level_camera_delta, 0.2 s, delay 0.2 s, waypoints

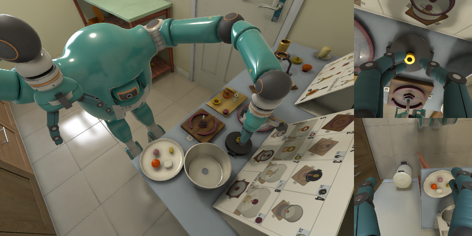R -277 347 262, 0 100 0, 72 0 69, 126, tips 0 -75 146, 12 74 147, -12 74 147. L 214 490 288, 0 100 0, -57 0 -82, 22, tips 0 20 145, 12 -20 147, -12 -19 146. Base. Camera 1422, -4 79 62, 100 5 0

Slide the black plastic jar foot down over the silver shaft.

R500500500 L500502499499499499499t500500500i500499500m500500500 B500500500
